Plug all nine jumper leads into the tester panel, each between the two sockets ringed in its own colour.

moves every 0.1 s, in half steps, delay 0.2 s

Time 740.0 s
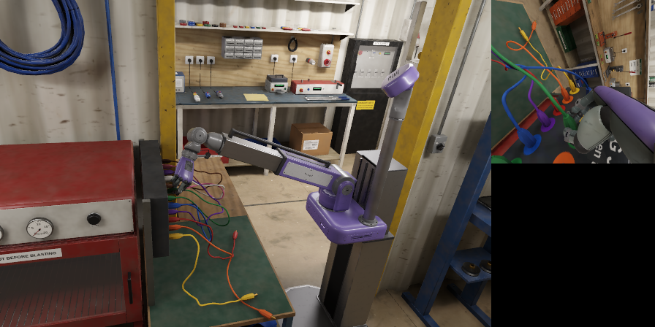C527 R444691563445583503527521406015t514532621i524561623m506562622r492529564l483531556e484651594

R496498502t506537480i496478492m499479489l501500501
R494498501t507541476i495476491m499476487
R490498501t507543474i495474490m498474486
R488500501t507544473i492476490
R488500501t508545472i491478491
R488500501i495476490
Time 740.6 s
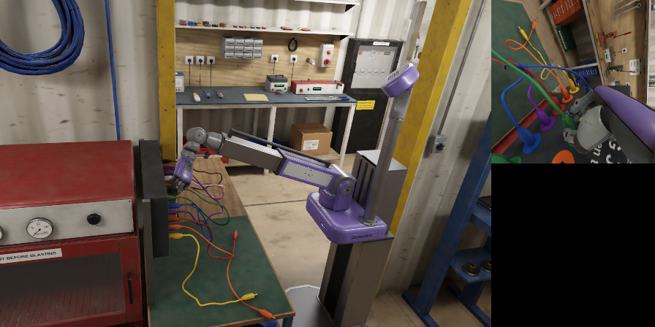C527 R443691563445583503527521406014t513532622i525559622m507561622r492529564l483531556e483651593

R484500502
R482502500
R480502502
R480502502
Rt508544473i496473489
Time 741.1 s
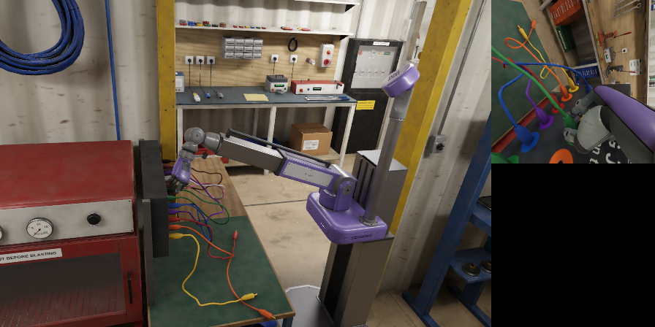C527 R441692562445583503527521406014t514532622i523561623m506562622r492529564l483531556e480651593

Rt508545471i496474490m498476487
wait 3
R490502505
R497502506
R503500506
R507498505t506536481i496481494m498481491r500500499
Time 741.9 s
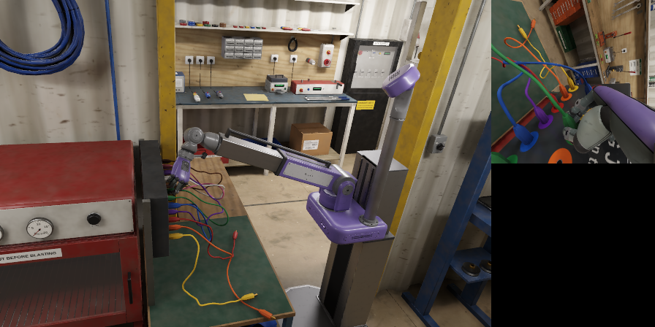C527 R441691562445583503527521406014t515532622i525561623m507562622r492529564l483531556e481651593

R504498504500502500500t502514495i499494498m499493497l501500500
Rt501500500i500501500m500501500r499500500l499500500
Rt501500500i499502500r499500500l499500500
R502496504t501500500m500501500r499500500l500500501
R508488503t501500499i500501500r501500500l501500500
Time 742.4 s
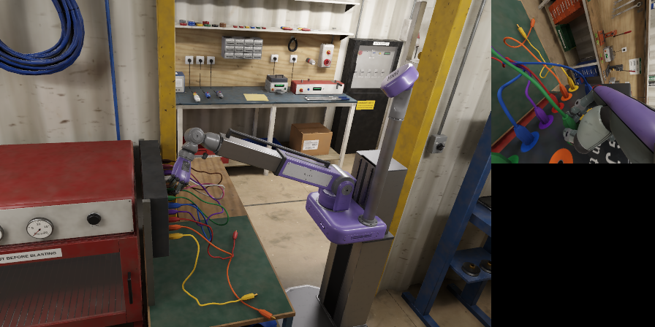C527 R441692563445583503526521406017t513530622i526561623m507563623r492529564l482531556e482651593

R518476504498504500500t501498499i500503500m500502499r501500500
R537462507498512500500t501494499i499507500m500507499r500500503l501500502
R553456511496524500500t501493500i499509500m499509500r500499505l500501509
R566464518494542501500t501495501i499506500m499506501r499502509l500500507
R573476525492556499500t500499501m499502501l500501510
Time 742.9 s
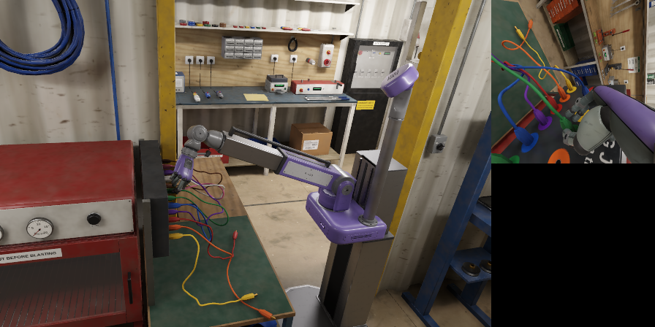C527 R446687563445583506521520404026t515527621i525567623m507568622r492528566l483530557e489646593

R573490529492564499500m500499500r500501504l500501506
R569498532492568501500t500501500r500501503l500501506
R568504534492570503500m500499500r500501503l500501502
R566506536492570505500l500501502
R566510536494568505500r500501502l500501502
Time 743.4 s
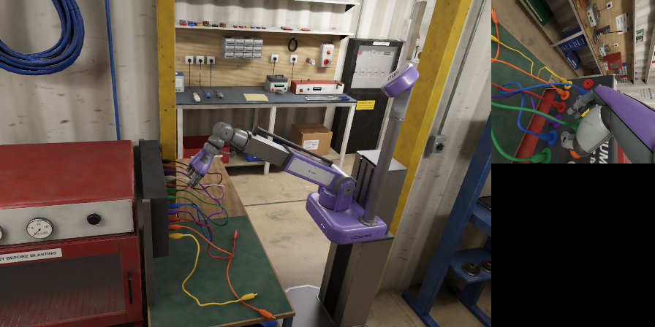C527 R464683570453584527470513406032t515524622i524571623m507571623r492530576l482531568e516647592

R564510536494568505500
R564510536496570504500
R562510538496570504500
R562512538497570506500
R562512538499568506500
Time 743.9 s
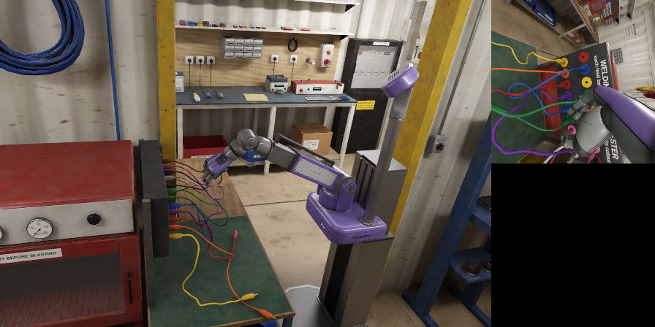C527 R481686580472585545421506439032t515524622i524571623m506571623r492532578l482532570e536652587

R555510533499562506500
R545508528500552504500
R530506521500536502500
R519504512502522500500
R509500507
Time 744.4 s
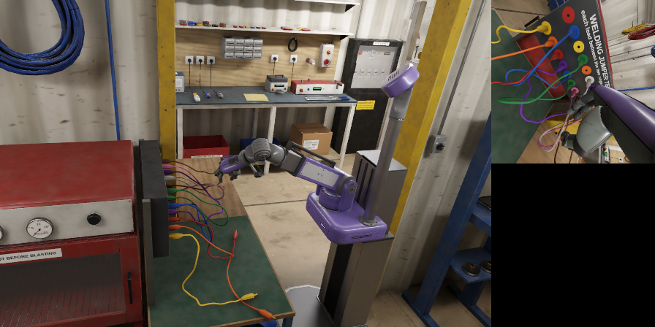C527 R495688588493585552401500487032t515524622i524571623m506571623r492532578l482532570e544656582

hold
hold
hold
hold
hold
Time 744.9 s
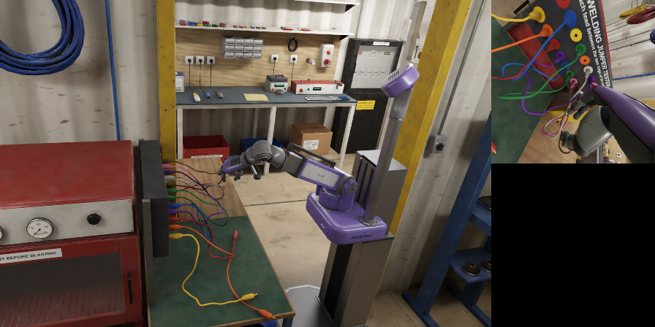C527 R497689589496584553400500493032t515524622i524571623m506571623r492532578l482532570e544656581

R500500504
hold
R500500502498502500500
hold
R500500502500500500500
hold
B500503500
B500510500
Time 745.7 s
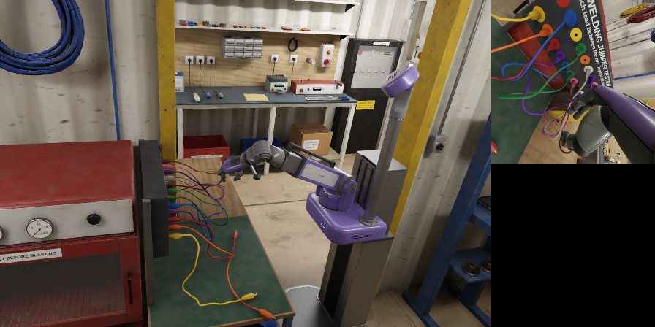C527 R497689589497585553400500493032t515524622i524571623m506571623r492532578l482532570e544656580

B501521500
B501533499
B502544499
B502553499
B502559500
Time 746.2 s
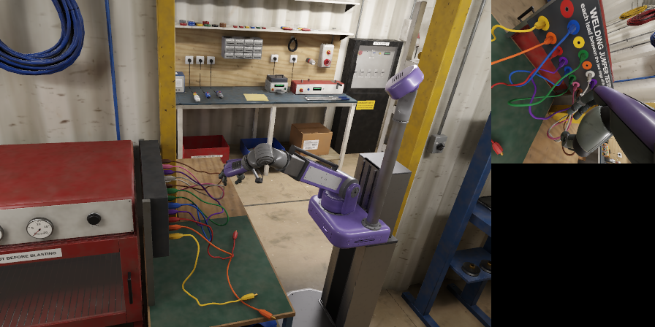C527 R499689578497585553400500494032t515524622i524571623m506571623r492532578l482532570e547656568

B502565499
B502569499
B503571499
R502498500 B503568499
B502566499
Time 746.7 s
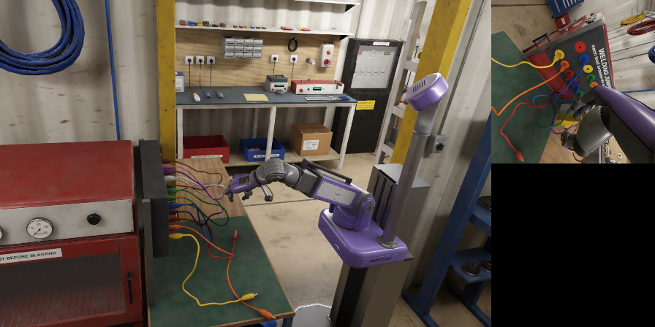C527 R508689545497585553400500494032t515524622i524571623m506571623r492532578l482532570e555656536

B502561499
B502554499
B502545499
B501535500
B501524500
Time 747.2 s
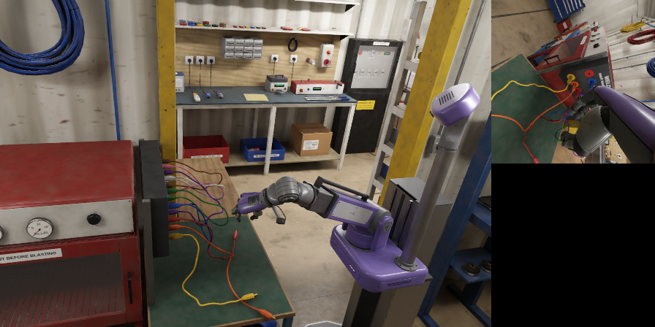C527 R515689516497585553400500494032t515524622i524571623m506571623r492532578l482532570e562656507

B500513500
hold
hold
hold
hold
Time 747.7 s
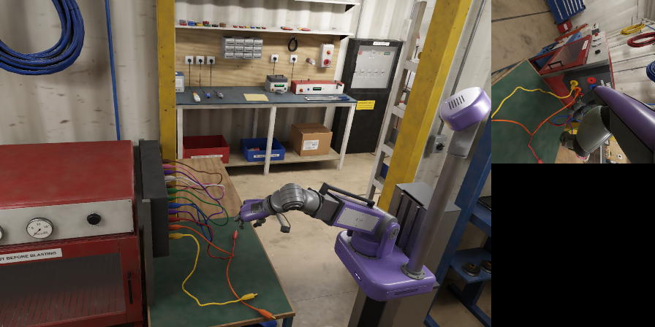C527 R516689510497585553400500494032t515524622i524571623m506571623r492532578l482532570e564656501

hold
hold
hold
R500510504500504500500
R503524506500510502500
R503550510500520502500
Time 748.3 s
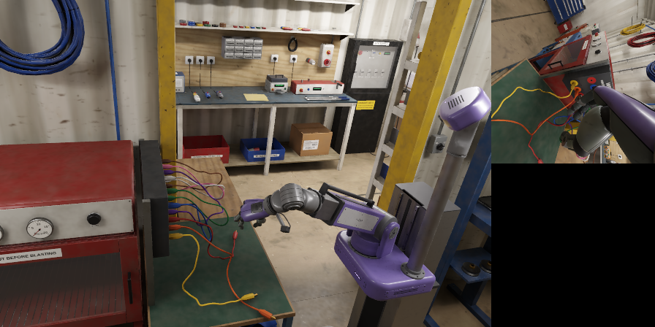C527 R516690510498585553400500495032t515524622i524571623m506571623r492532578l482532570e564657501

R505574512498528502500
R505598514498536504500
R506614516499544506500
R506622520501548506500
R508622519501548506500
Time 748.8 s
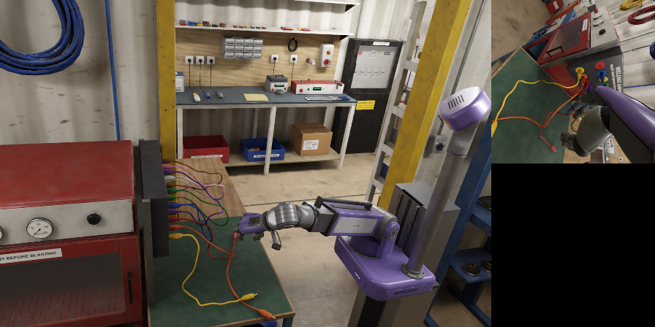C527 R518710512509585552402497522032t515524622i524571623m506571623r492532578l482532570e561674497

R508622517501548506500
R508622517501548506500
R506620518501548506500
R508620517501548506500
R508618517502552504500
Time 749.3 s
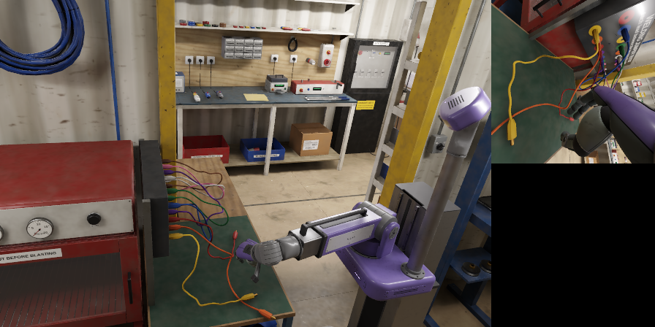C527 R520742516525585546421491560032t515524622i524571623m506571623r492532578l482532570e552701494

R508616515502552504500
R505600512504546502500
R505586508504538500500
R502560504502524500500
R500538504500510500500
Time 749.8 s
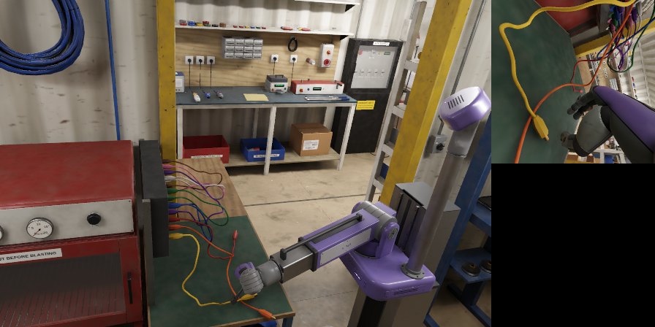C527 R522770519540585535452487587032t515524622i524571623m506571623r492532578l482532570e540725492

R502516504
hold
R500498502
hold
hold
hold
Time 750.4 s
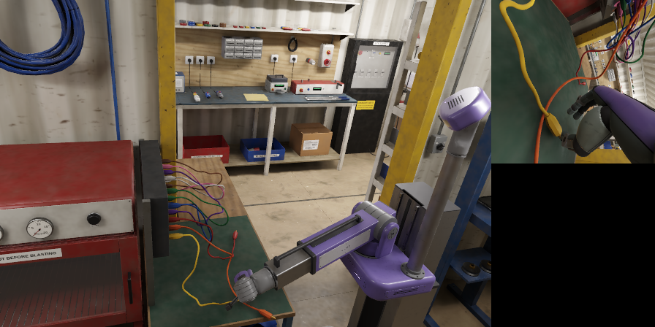C527 R522775519542585533455487589032t515524622i524571623m506571623r492532578l482532570e538730492

hold
hold
R500496500
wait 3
R500508504
R498518502
R498526502
R498528500
